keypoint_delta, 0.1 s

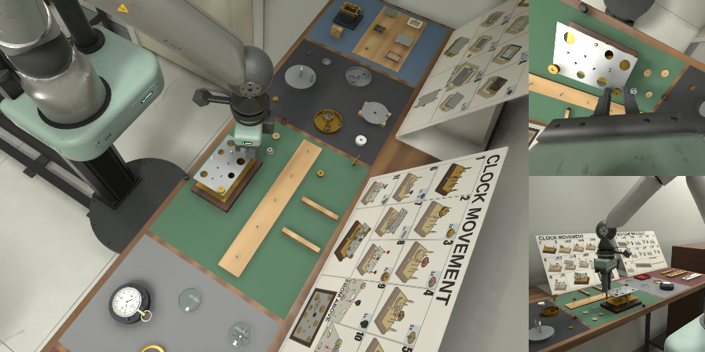R -20 657 403, 0 100 0, 8 0 100, 22. Base. Camera 1586, 1 89 46, 100 -1 0

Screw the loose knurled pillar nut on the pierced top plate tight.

R501500500519500504479499497 B500500500
